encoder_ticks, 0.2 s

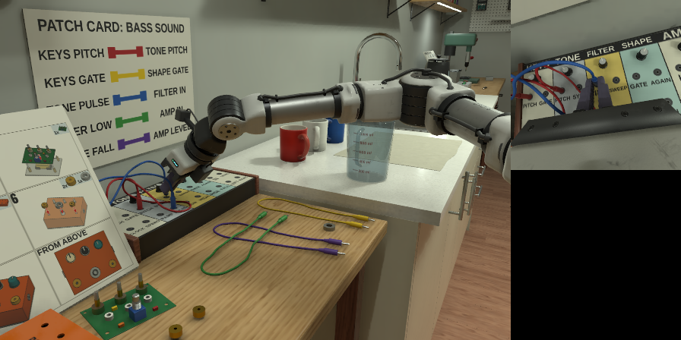R joints 54 98 -95 94 64 -53 52, 933 -74 42, 69 0 -72, 0 -100 0, 9. Torso joints 616. Base. Camera 339 546 342, 50 -81 -30, -85 -52 0
2667,3163,965,3114,2782,1450,2635,9,616,0,0,2048

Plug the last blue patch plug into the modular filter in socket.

2664,3155,958,3110,2773,1453,2637,0,616,0,0,2048
